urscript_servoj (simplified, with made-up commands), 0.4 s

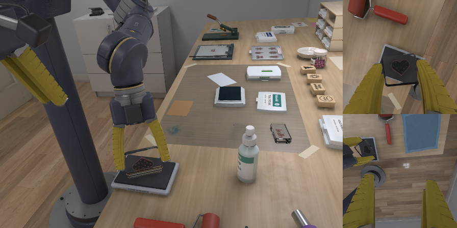R joints 80 50 -75 83 123 -119 61, 652 -405 264, 0 0 -100, 19 -98 0, 110. L joints 59 -13 -68 49 72 -90 39, 664 -201 50, 18 -17 -97, -69 -72 0, 79. Camera 1021 -519 447, -54 67 -51, 81 58 -10
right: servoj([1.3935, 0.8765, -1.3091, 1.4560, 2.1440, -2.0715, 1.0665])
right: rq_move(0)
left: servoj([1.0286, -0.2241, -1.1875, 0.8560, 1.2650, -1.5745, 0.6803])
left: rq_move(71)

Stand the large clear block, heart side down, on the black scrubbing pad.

left: servoj([1.0184, -0.2238, -1.1914, 0.8466, 1.2525, -1.5553, 0.6703])
left: rq_move(91)
